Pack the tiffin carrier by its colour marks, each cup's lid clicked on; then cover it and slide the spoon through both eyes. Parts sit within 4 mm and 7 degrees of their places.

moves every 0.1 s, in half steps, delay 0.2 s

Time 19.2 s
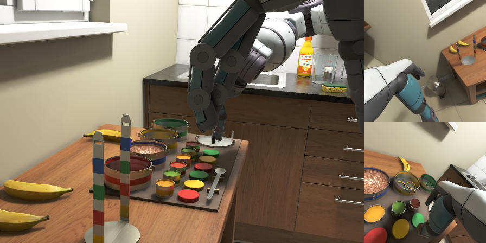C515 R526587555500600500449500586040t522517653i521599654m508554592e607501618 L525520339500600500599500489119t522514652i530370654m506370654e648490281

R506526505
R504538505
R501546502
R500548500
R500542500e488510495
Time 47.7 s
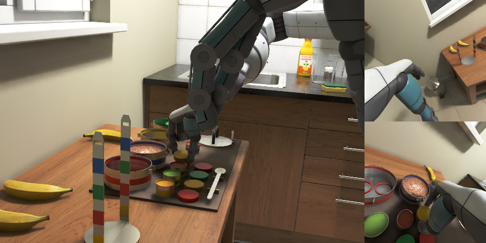C515 R504595527499600501435499576028t522525653i522590654m509555579e576505601 L525520339500600500599500489119t522514652i530370654m506370654e648490281

R500500500
R500510500
R498512501
R500510500
R500510500
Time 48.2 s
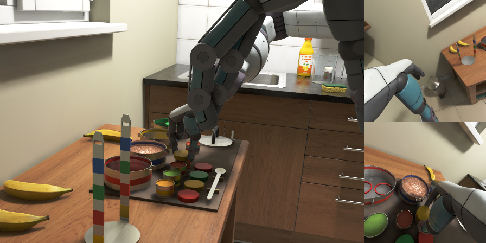C515 R504595527499600500435499576028t522525653i522590654m509555579e575504601 L525520339500600500599500489119t522514652i530370654m506370654e648490281

hold
hold
hold
R501502502
R501492502
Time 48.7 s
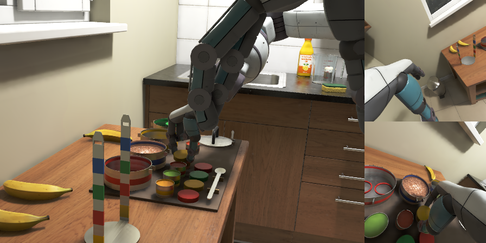C515 R504595527499600501435499576028t522524653i522590654m509555579e575505601 L525520339500600500599500489119t522514652i530370654m506370654e648490281

R500476500
R500460500e506476506
R500454500e506472506
R500456500e506478505
R500472500
